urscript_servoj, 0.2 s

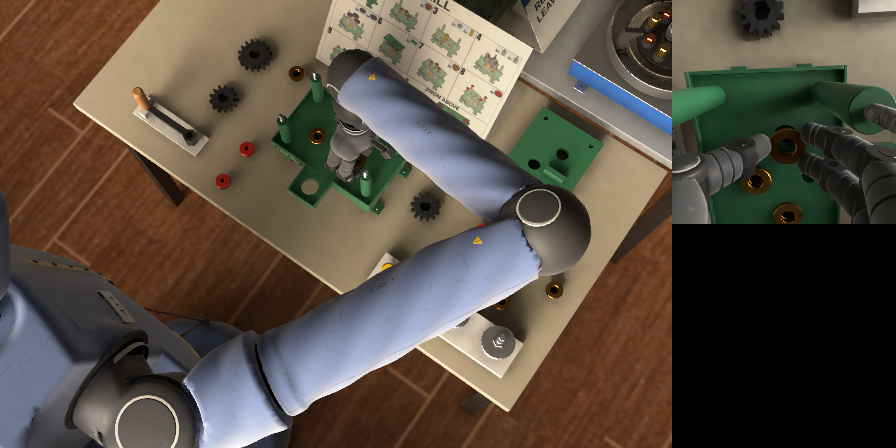R joints 100 31 -117 114 -67 -1 -3, 663 -119 885, -1 0 -100, -99 10 1, 25, tips 0 -24 176, 15 24 178, -15 23 178. Torso joints 739. Base. Camera 196 -504 2509, 19 20 -96, 59 -81 -5
servoj([1.7424, 0.5447, -2.0345, 1.9922, -1.1726, -0.0127, -0.0597])
rq_move(213)
set_thumb([0.000, -0.024, 0.176])
set_index([0.015, 0.024, 0.178])
set_middle([-0.015, 0.023, 0.178])
set_torso([0.739])
set_base([0.000, 0.000, 0.0000])

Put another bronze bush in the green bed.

servoj([1.7332, 0.5419, -2.0369, 1.9845, -1.1683, -0.0197, -0.0646])
rq_move(238)
set_thumb([0.000, -0.013, 0.173])
set_index([0.015, 0.015, 0.175])
set_middle([-0.015, 0.015, 0.175])
set_base([0.000, 0.000, 0.0004])
